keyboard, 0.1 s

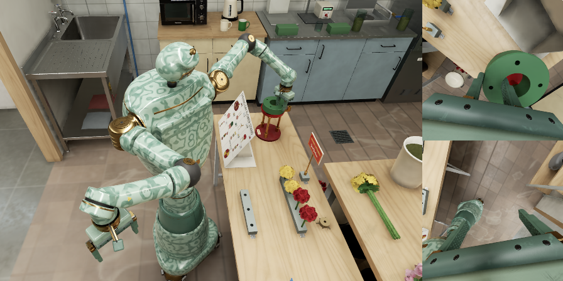R -256 805 393, 0 100 0, -70 0 -72, 110. L 427 1023 1341, -2 100 -1, -60 0 80, 38. Base. Camera 2118, 1 70 72, 100 -2 0

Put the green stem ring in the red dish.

L> d2 f4 w15 x10
